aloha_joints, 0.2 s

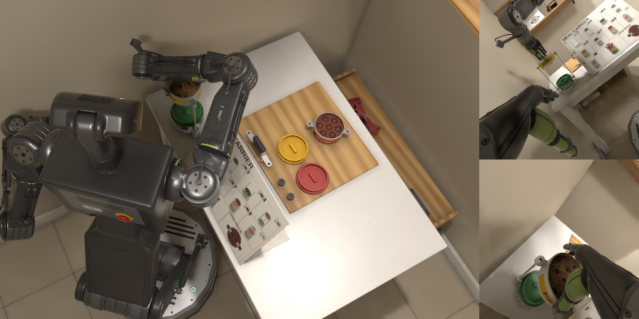R joints 100 6 -109 101 72 -99 140, 453 -18 238, 1 0 -100, 70 -71 1, 96, tips -3 -3 121, 24 128 112, 1 115 121, -19 113 117, -34 118 92. L joints -35 12 38 132 86 -85 -66, 234 253 143, 21 -31 -93, -55 75 -37, 96, tips 15 12 123, 21 -106 124, 4 -106 125, -13 -107 122, -28 -104 102. Torso joints 471. Base. Camera -356 -372 1650, 39 6 -92, 24 -97 4
[-0.602, 0.215, 0.665, 2.310, 1.500, -1.479, -1.152, 1.00, 0.015, 0.012, 0.123, 0.021, -0.106, 0.124, 0.004, -0.106, 0.125, -0.013, -0.107, 0.122, -0.028, -0.104, 0.102, 1.745, 0.107, -1.901, 1.757, 1.253, -1.724, 2.438, 1.00, -0.003, -0.003, 0.121, 0.024, 0.128, 0.112, 0.001, 0.115, 0.121, -0.019, 0.113, 0.117, -0.034, 0.118, 0.092, 0.471, 0.000, 0.000, 0.000]

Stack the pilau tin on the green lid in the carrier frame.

[-0.602, 0.215, 0.664, 2.310, 1.500, -1.479, -1.152, 1.00, 0.015, 0.012, 0.123, 0.021, -0.106, 0.124, 0.004, -0.106, 0.125, -0.013, -0.107, 0.122, -0.028, -0.104, 0.102, 1.735, 0.103, -1.907, 1.750, 1.244, -1.720, 2.440, 0.99, -0.005, 0.032, 0.122, 0.024, 0.128, 0.112, 0.002, 0.098, 0.123, -0.017, 0.094, 0.121, -0.035, 0.118, 0.092, 0.471, 0.000, 0.000, 0.000]
